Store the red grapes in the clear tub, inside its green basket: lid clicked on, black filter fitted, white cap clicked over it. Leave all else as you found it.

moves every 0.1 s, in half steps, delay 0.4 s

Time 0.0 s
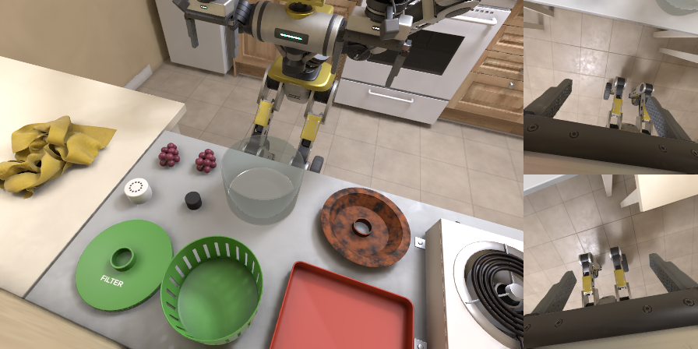C552 R469597429500600500407500537110e434556491 L556588386500600500407500538110e611558427

hold
B503500502
B512500507
B524500515
B535501523
B545501529
B554502533
B560502537
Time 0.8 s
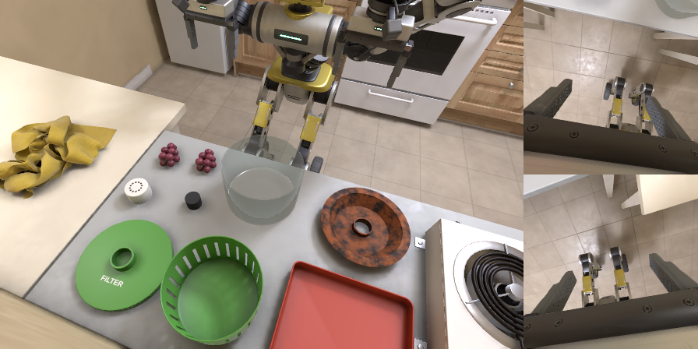C552 R469597426500600499407501536110e433556488 L557587384500600500407500536110e610558426

L502502498 B564502540
R502500500 B565502542
B565503542
B562503540
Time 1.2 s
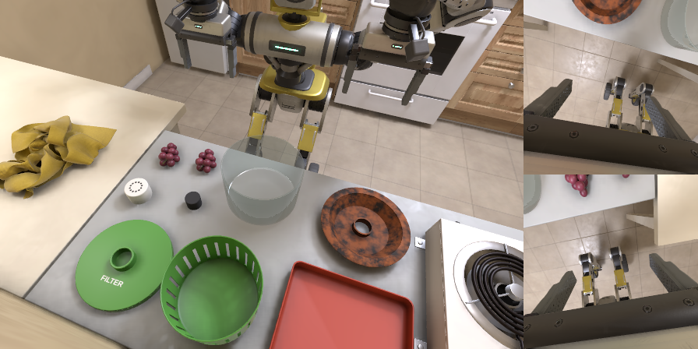C552 R469597401500600500404501527110e428556463 L561587367500600500404500528110e610558415

B557502536
B550501532
B541501527
B531501520
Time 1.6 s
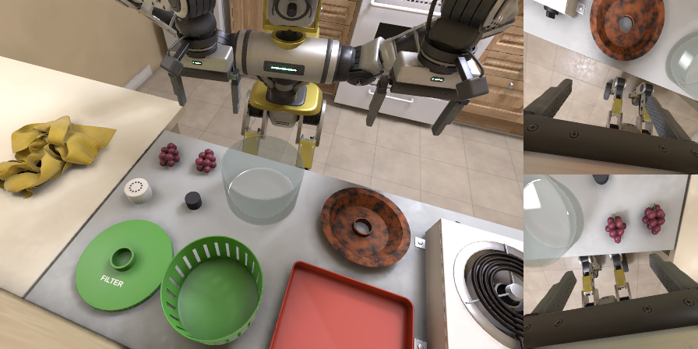C552 R474597366500600500401500515110e426556423 L569588344500600500401500515110e612558398

B520501513
L498498502 B509500506
hold
hold
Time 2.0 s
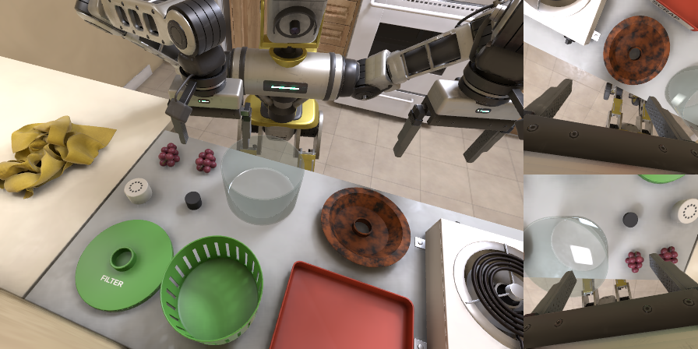C552 R480597341500600500400500506110e427556391 L577588328500600500400500506110e615558385

hold
hold
R498500500
hold
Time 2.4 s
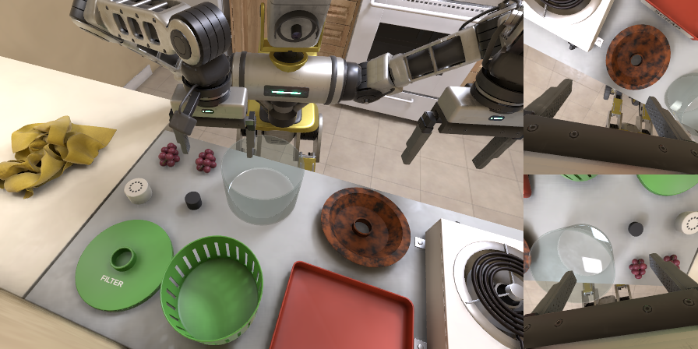C552 R482597337500600500400500504110e428556383 L578587326500600500400500505110e616558382

hold
hold
E493507
E473528
E446554
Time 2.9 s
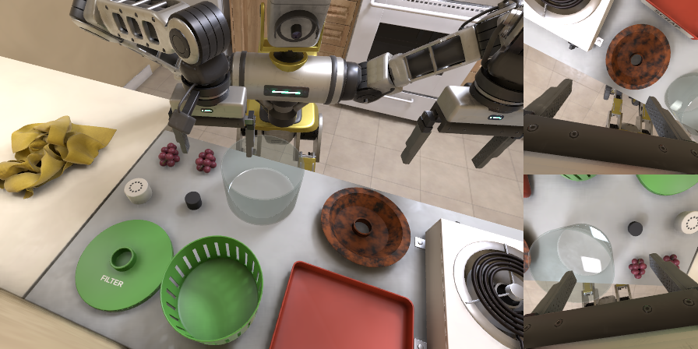C552 R482597337500600500400500504110e428556384 L578588326500600500400500505110e616558382

E429572
E432569
E454546
hold
hold
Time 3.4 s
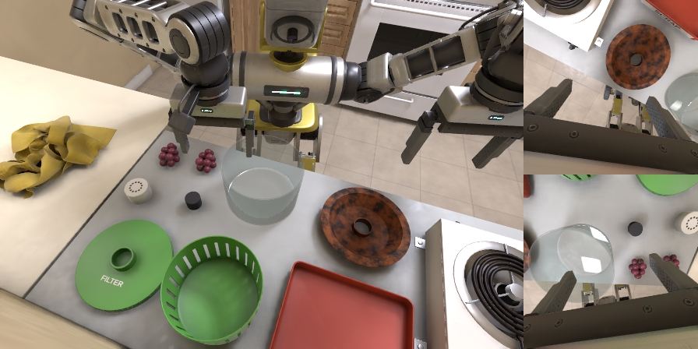C552 R482597337500600500400500504110e428556384 L578588326500600500400500505110e616558382

hold
hold
hold
hold
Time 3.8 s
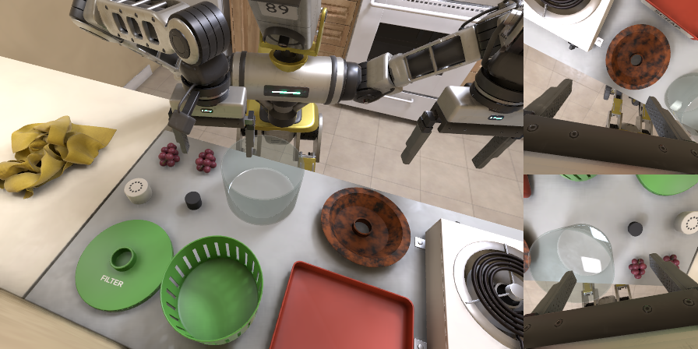C552 R482597337500600500400500504110e428556384 L578588326500600500400500505110e616558382

R495498483500510500492
R491494463500520500479
R486494448501526502500
R484494440501530502487
R485496438500534500500
R484500436498534501487e530502476
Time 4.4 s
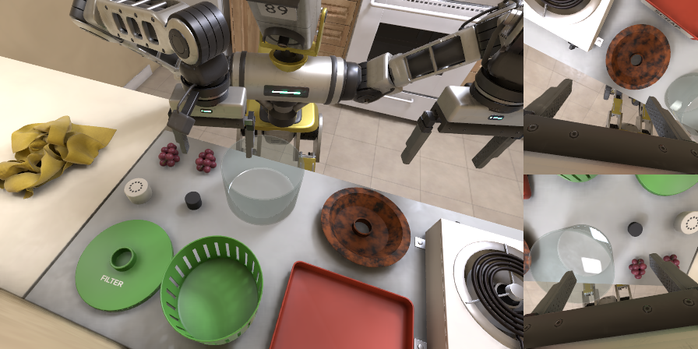C552 R481597336500600500400500507102e428556383 L578587326500600500400500505110e616558382

R483504436498534501500e532504475
R483506436498534501487
R483512436500534500500
R485514438500534500487
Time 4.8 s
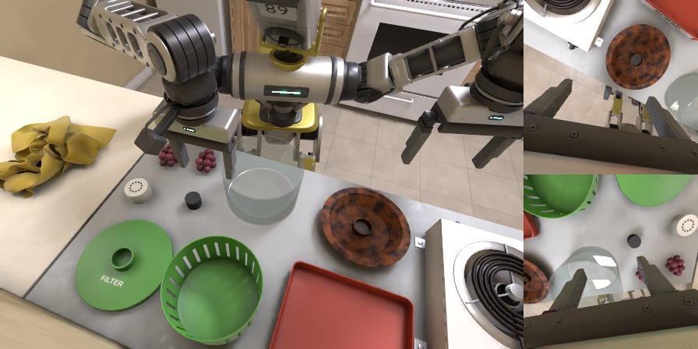C552 R478596324500600501404500529076e433557378 L578588326500600500400500505110e616558382

R485518438498532501500
R486518440498532501493
R487518450500526500500
R491514463500518500500
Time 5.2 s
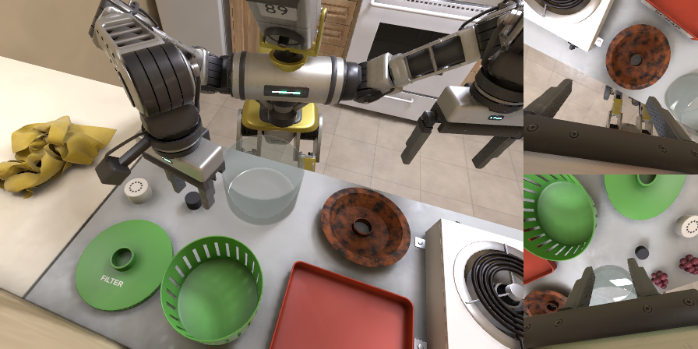C552 R474597310500600500415500553050e441559371 L578588326500600500400500505110e616558382

R496508480498510501500
R498502494
hold
hold
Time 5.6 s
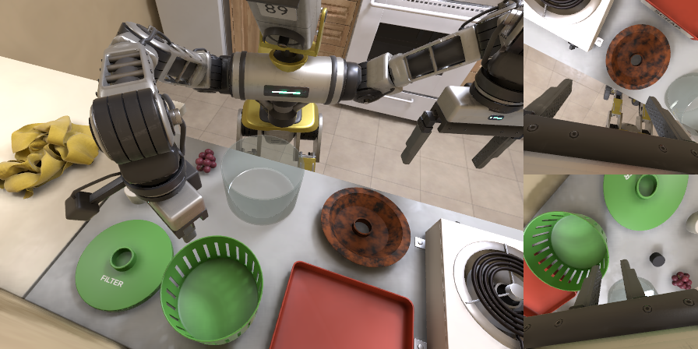C552 R471601297500600501429500571030e449565363 L578588326500600500400500505110e616558382

R499522504
R499542509500500500496
R499544509e470496511
R500538506500500500494e480498508
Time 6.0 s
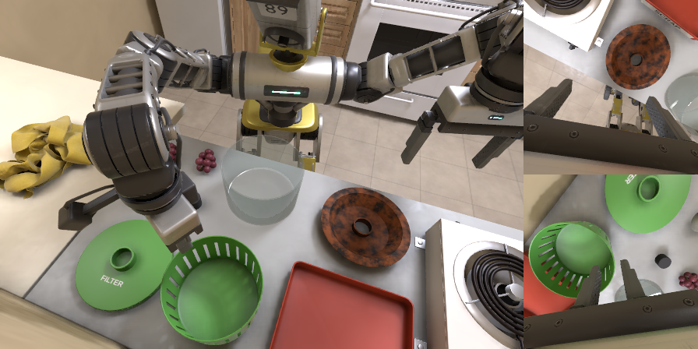C552 R471602295500600500432500574030e451567361 L578587326500600500400500505110e616558382

R501530504e487502504
R499526502
R498514501
hold
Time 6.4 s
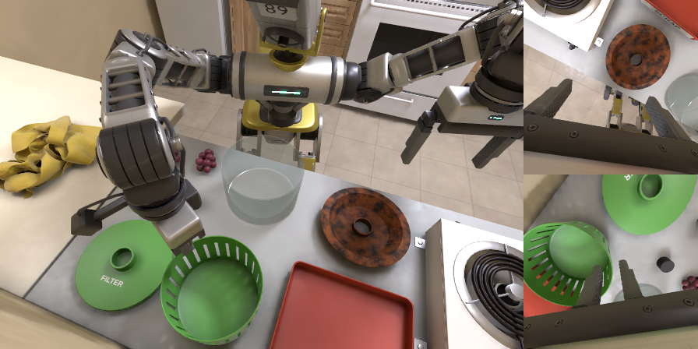C552 R470609296500600500432500574026e445567363 L578587326500600500400500505110e616558382

R502500499
R502500499500500500493
hold
hold
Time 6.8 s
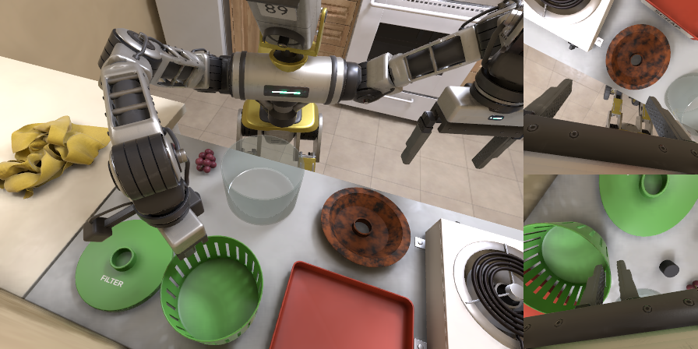C552 R470614297500600500432500574020e443567363 L578588326500600500400500505110e616558382

R500500500500500500495
hold
R500500500500500500497
hold
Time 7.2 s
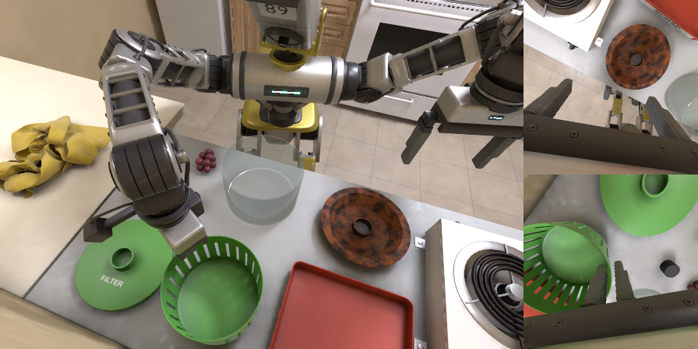C552 R470614297500600500432500574013e443567363 L578588326500600500400500505110e616558382

hold
hold
hold
R500476500
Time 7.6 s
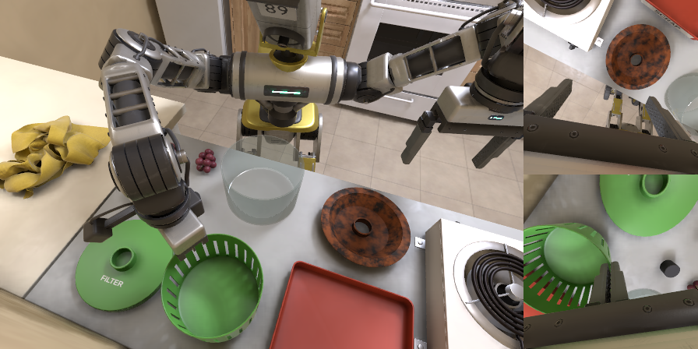C552 R470614297500600500432500574003e443567363 L578588326500600500400500505110e616558382

R501448502
R503422510500498500500
R505410517500496500500
R509406531500494500500
R513412542500490500500
R516420554500488500500
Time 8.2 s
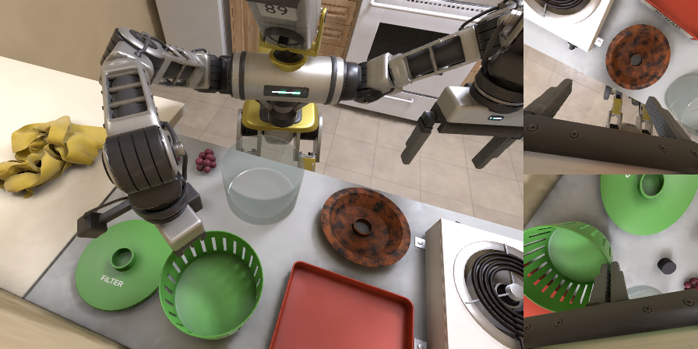C552 R470609297500600500432500574003e445566363 L578588326500600500400500505110e616558382

R517430564500486500500e494458542
R522452577500482500500e473456554
R525474587499480498500e456464560
R526490592501480498500e451472559
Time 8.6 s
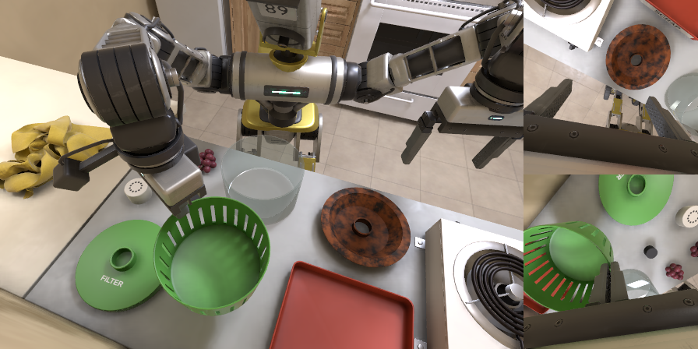C552 R472589303500600500429500570003e450561366 L578588326500600500400500505110e616558382

R527496594502480499500
R527498596500480500500
R526500590499480498500
R521506575502482499500e476492537
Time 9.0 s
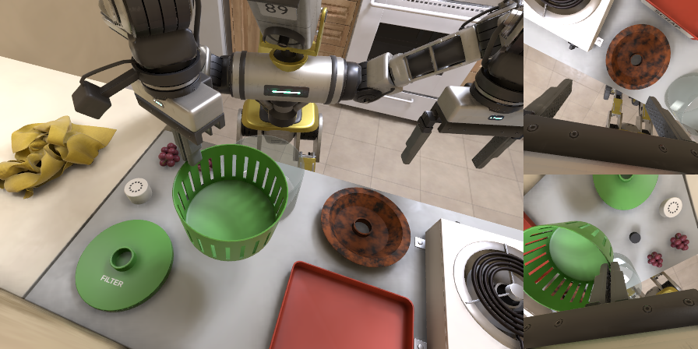C552 R477579319500600499420500560003e445552377 L578588326500600500400500505110e616558382

R516508554502488499500
R511506528502494499500
hold
hold
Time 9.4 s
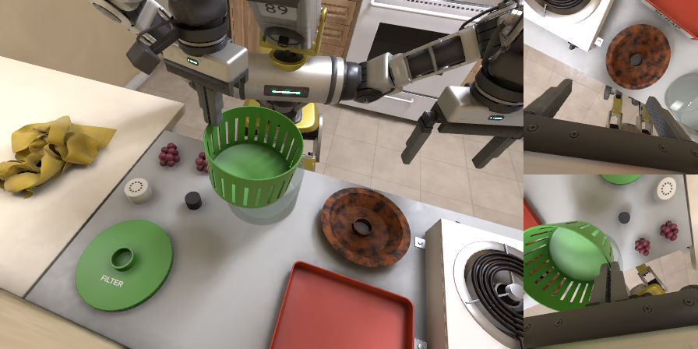C552 R483578340500600499412500548003e435548388 L578588326500600500400500505110e616558382

hold
R503524503
R506548506
R506566505499500498500e479512500
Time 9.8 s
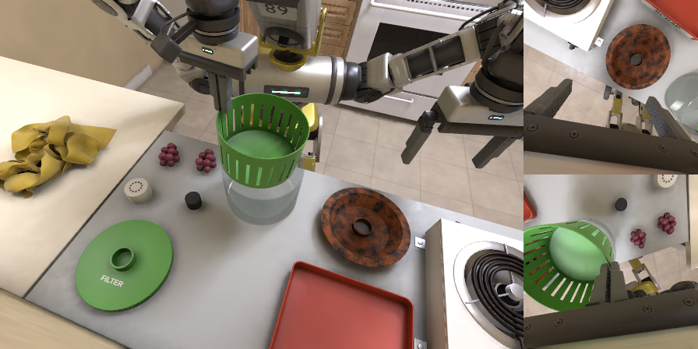C552 R485579347500600500409500542003e434548392 L578588326500600500400500505110e616558382

R502572501e479512498
R500576500e479514494
R499574498e483516491
R500562500
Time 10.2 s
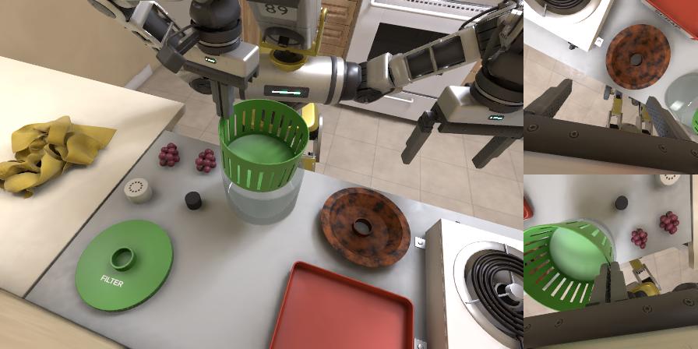C552 R485585348499600500409499542003e432549391 L578588326500600500400500505110e616558382

R500546500
R500532500
R500524500
R500512500
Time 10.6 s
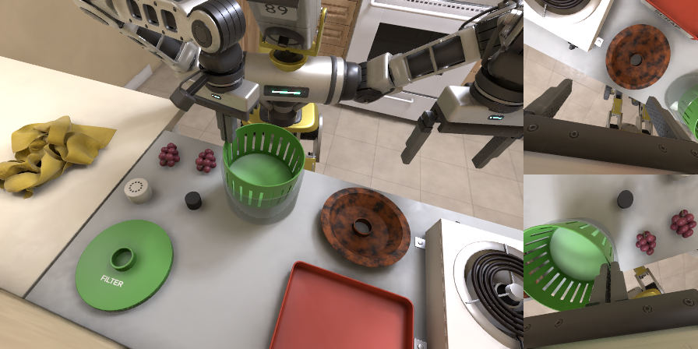C552 R486601348500600500410500543003e428552390 L578588326500600500400500505110e616558382

R500504500500500500513
hold
hold
hold
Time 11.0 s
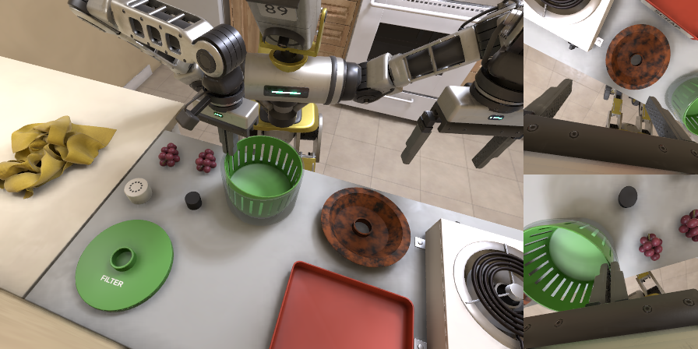C552 R486609348500600500409500542003e426554388 L578587326500600500400500505110e616558382

hold
hold
R496470501
R490444507500504500526
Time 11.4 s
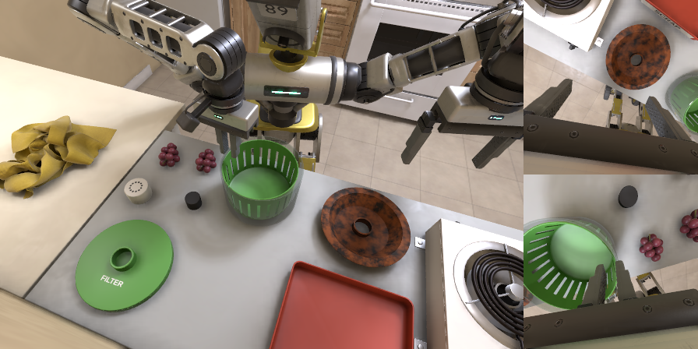C552 R486610348500600500409500542016e426554388 L578588326500600500400500505110e616558382

R465446528500512500500e471504528
R439468546500518500538e444518542
R429508549500520500500e430538538
R438548544501520502507e429552526
R456578532501516502500e442554516
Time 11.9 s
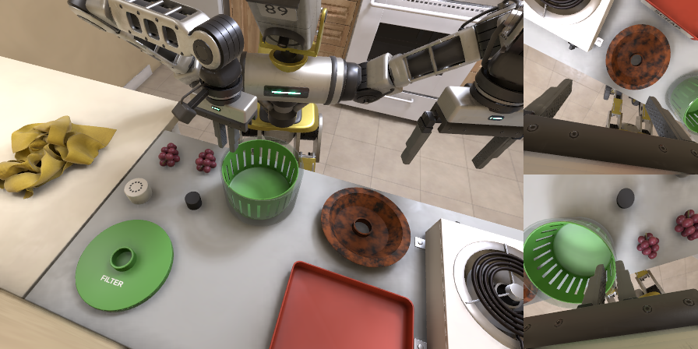C552 R485603348500600500410500544025e426553390 L578588326500600500400500505110e616558382

R471590521500510500503e454552506
R481580514
R490560507500502500500
R497532503
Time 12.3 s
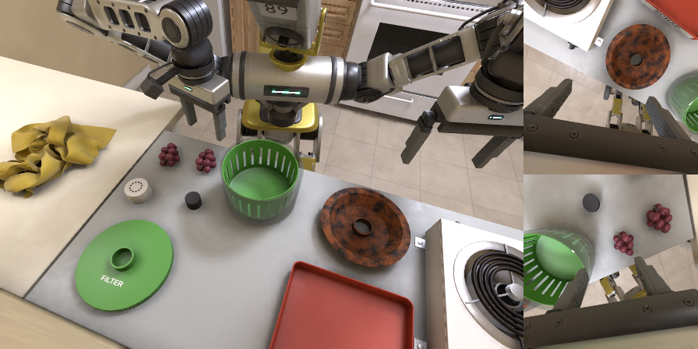C552 R471604358500600500417500556070e412561397 L578588326500600500400500505110e616558382

R499510502
hold
R500500500
R502504499
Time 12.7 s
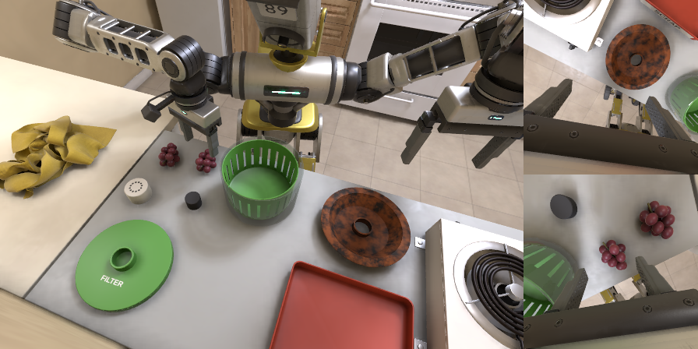C552 R467621362500600500420500560073e404570398 L578587326500600500400500505110e616558382

R501524504500504500500
R500546508500506500500
R500554506
R501552502500500500497e498508492
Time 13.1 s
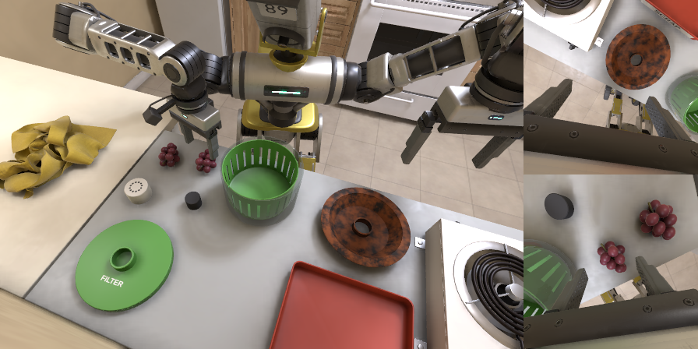C552 R467622362500600500420500560073e404571398 L578588326500600500400500505110e616558382

R500542500500500500496
R500530500
R500516500500500500497
hold
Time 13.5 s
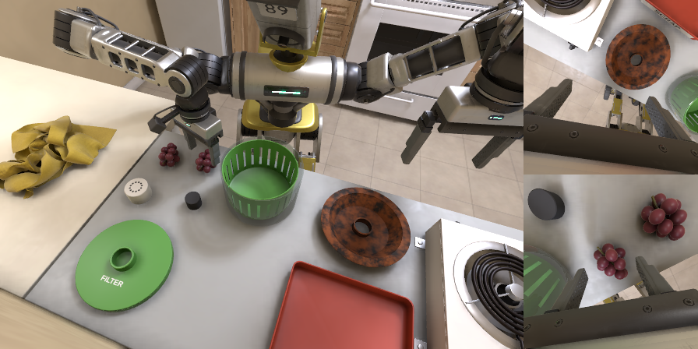C552 R467631363500600500422500562073e403573397 L578588326500600500400500505110e616558382

R501500502500500500497
hold
R500498500500500500497
hold
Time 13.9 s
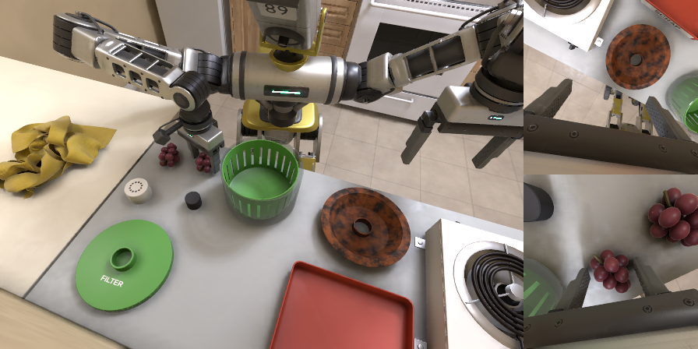C552 R467637363500600500422500562066e403574395 L578588326500600500400500505110e616558382

R500500500500500500497
hold
R500500500500500500497
hold
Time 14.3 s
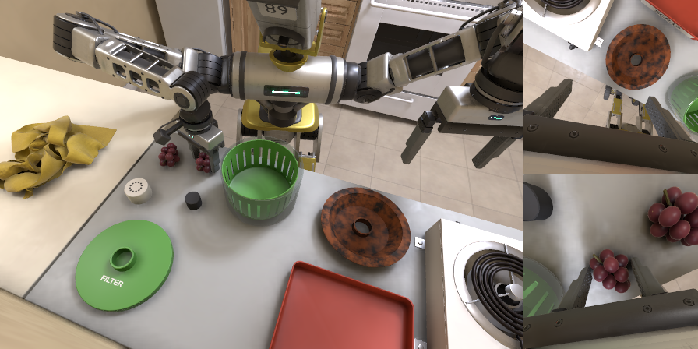C552 R467637363500600500422500562060e403574395 L578588326500600500400500505110e616558382

R500500500500500500497
hold
hold
hold
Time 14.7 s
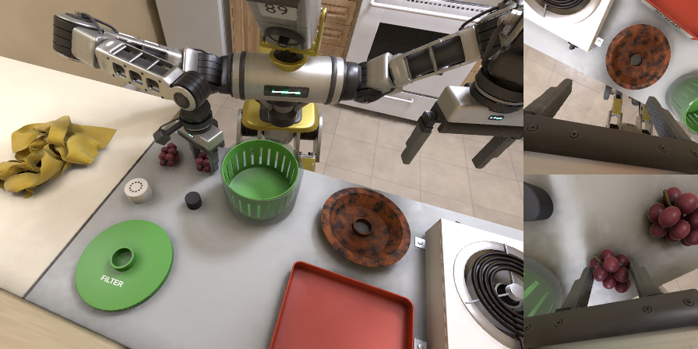C552 R467637363500600500422500562054e403574395 L578588326500600500400500505110e616558382

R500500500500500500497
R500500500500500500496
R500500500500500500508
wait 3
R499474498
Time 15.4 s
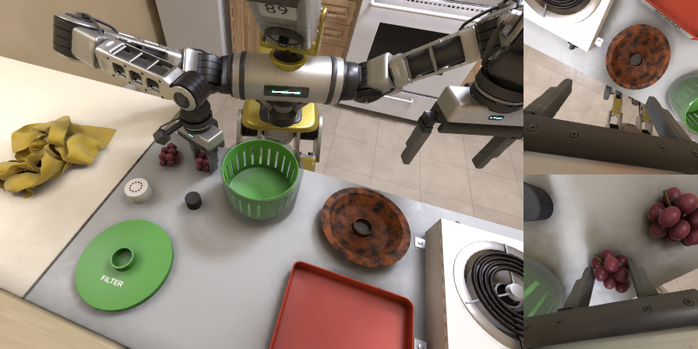C552 R467637363500600500422500562050e403574395 L578588326500600500400500505110e616558382

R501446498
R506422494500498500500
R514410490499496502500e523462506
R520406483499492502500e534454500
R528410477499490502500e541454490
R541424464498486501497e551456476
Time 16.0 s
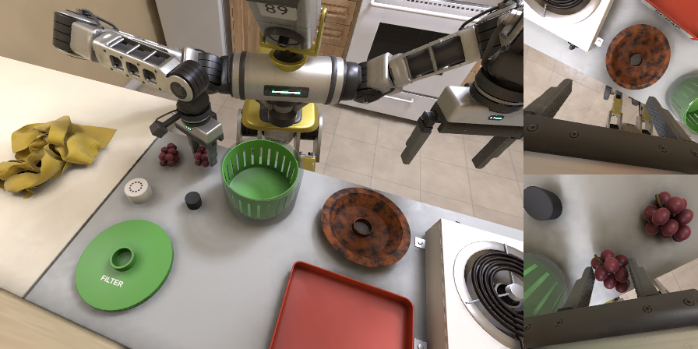C552 R467630363500600500422500562051e403573396 L578588326500600500400500505110e616558382

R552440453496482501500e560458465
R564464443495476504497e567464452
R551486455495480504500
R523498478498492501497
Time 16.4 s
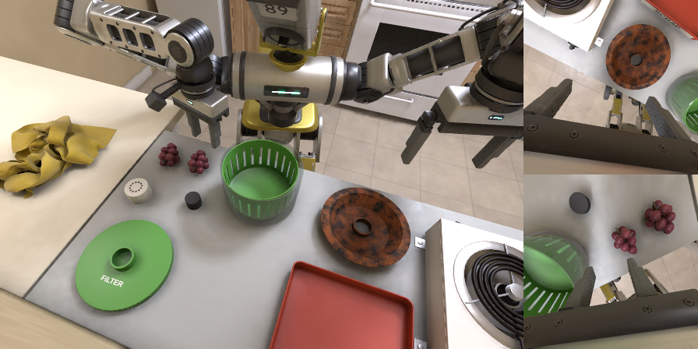C552 R472610359499600498418500557048e409564396 L578587326500600500400500505110e616558382

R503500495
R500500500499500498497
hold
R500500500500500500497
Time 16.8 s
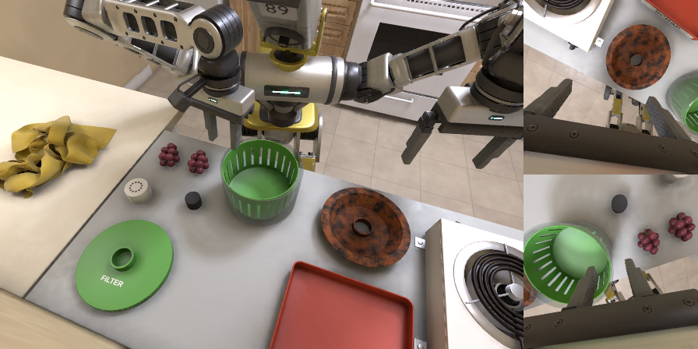C552 R483603349497600496410499545040e422557387 L578588326500600500400500505110e616558382

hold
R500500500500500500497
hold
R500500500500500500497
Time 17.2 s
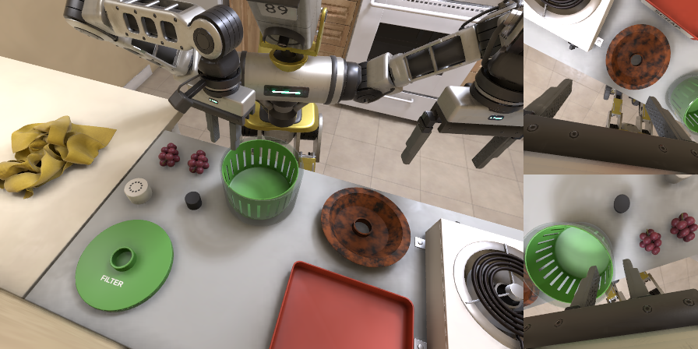C552 R484603349498600495410500545034e423557387 L578588326500600500400500505110e616558382

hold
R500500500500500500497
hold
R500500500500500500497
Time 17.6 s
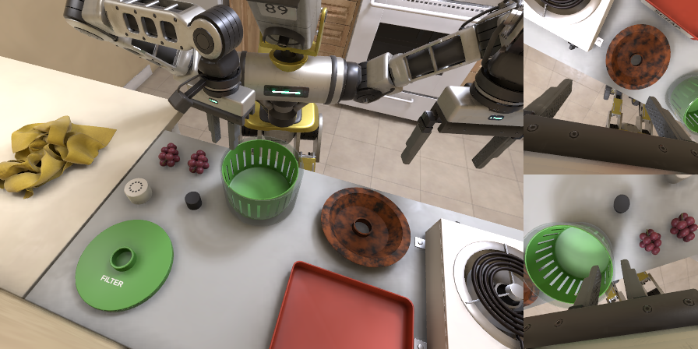C552 R483603349498600495410500545028e423557387 L578588326500600500400500505110e616558382

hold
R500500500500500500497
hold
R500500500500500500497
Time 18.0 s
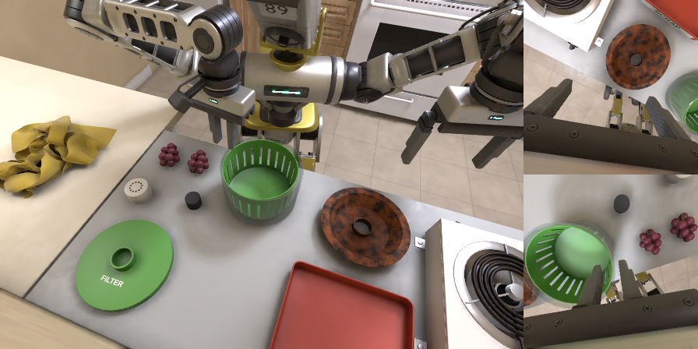C552 R483603349498600495410500545022e423557387 L578588326500600500400500505110e616558382

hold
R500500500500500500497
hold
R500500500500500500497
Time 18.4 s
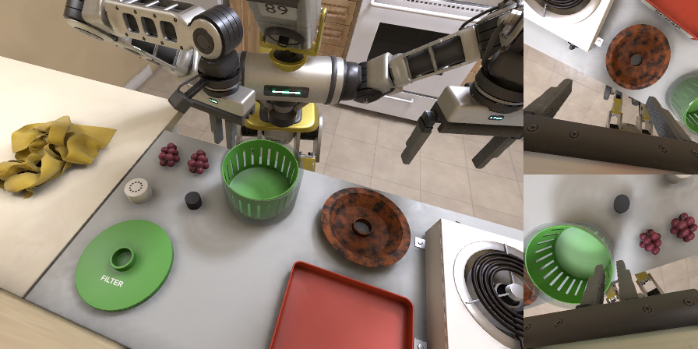C552 R483603349498600495410500545016e423557387 L578588326500600500400500505110e616558382

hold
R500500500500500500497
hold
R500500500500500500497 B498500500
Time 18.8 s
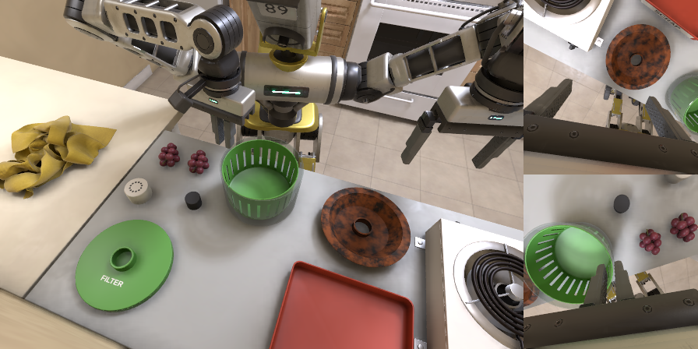C552 R483603349498600495410500545010e423557387 L578588326500600500400500505110e616558382

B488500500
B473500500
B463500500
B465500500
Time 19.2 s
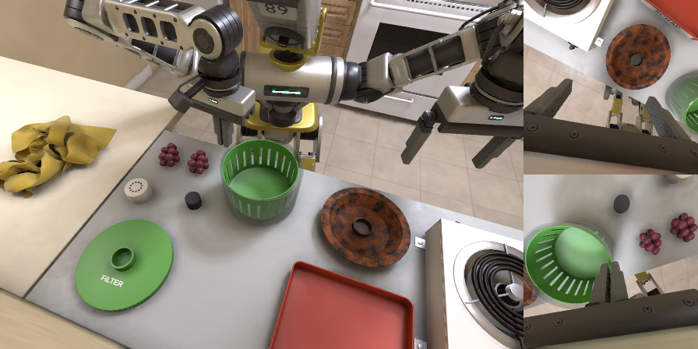C552 R483603349498600496410500545000e423557387 L578588326500600500400500505110e616558382

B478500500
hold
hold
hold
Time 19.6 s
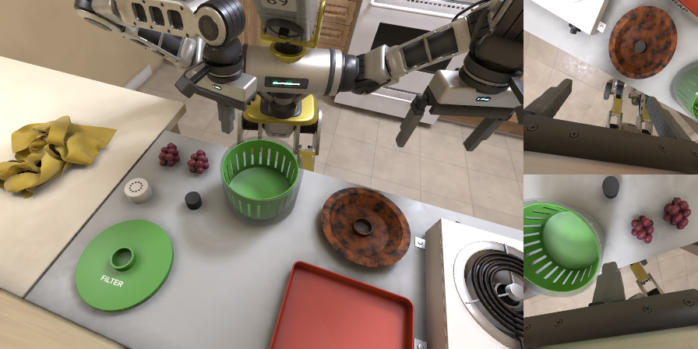C552 R484603361498600495410500545000e423557396 L579587338500600500400500505110e616558392

hold
hold
hold
R498502501500512500500
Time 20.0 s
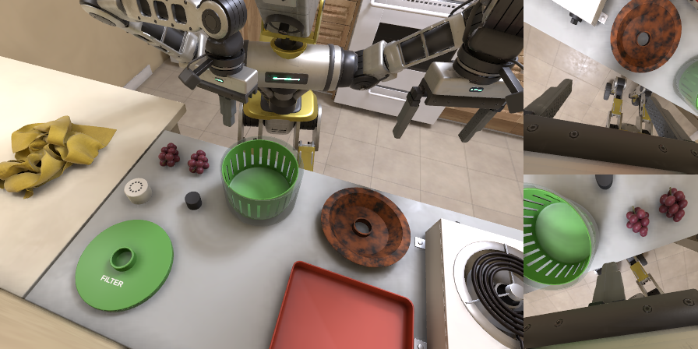C552 R484603364498600495410500545000e423557402 L579588341500600500400500505110e617558397

R496502499500522500510
R494502500500530500508
R492504500498536501500
R492506500499538502500
R492504500501540502505e506488513
